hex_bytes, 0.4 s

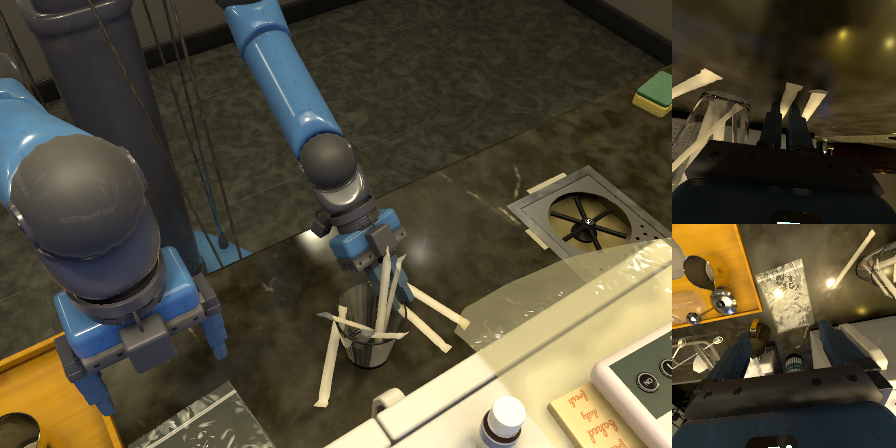R -158 500 258, 0 100 0, 86 0 51, 94. L 86 750 497, 45 72 -53, 76 0 65, 13. Camera 768, 0 76 65, 100 0 0

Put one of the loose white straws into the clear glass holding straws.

8018018008008007FF00077A81B74A800800800E34
